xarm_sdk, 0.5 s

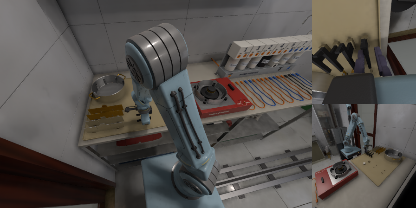R 392 155 61, 0 -1 -100, -100 1 0, 23. Base. Head -12 51. Camera 15 169 648, 62 -13 -77, -21 -98 0
arm.set_servo_cartesian([392.2, 155.1, 60.9, 179.9, -0.4, -90.6])
arm.set_gripper_position(272)
base.move(0.0, 0.0, 0.0)
head.move(-11.9, 50.5)

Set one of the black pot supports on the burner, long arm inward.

arm.set_servo_cartesian([391.8, 155.7, 59.5, 179.9, -0.4, -90.6])
arm.set_gripper_position(0)
base.move(0.0, -0.1, 0.0)
